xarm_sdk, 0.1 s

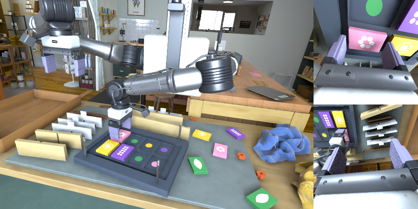R 460 -299 311, 0 0 -100, 0 -100 0, 94. L 372 -153 68, 0 0 -100, 98 -17 0, 76. Base. Camera 967 102 454, -90 -17 -39, -21 98 6
right.set_servo_cartesian([459.7, -299.4, 311.3, 180.0, 0.0, 0.0])
right.set_gripper_position(850)
left.set_servo_cartesian([372.0, -152.5, 67.8, -180.0, 0.3, 80.0])
left.set_gripper_position(689)
base.move(0.0, 0.0, 0.0)

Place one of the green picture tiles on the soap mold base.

right.set_servo_cartesian([459.8, -299.4, 311.3, 180.0, 0.0, 0.0])
left.set_servo_cartesian([374.7, -143.4, 107.8, -180.0, 0.3, 81.0])
left.set_gripper_position(762)
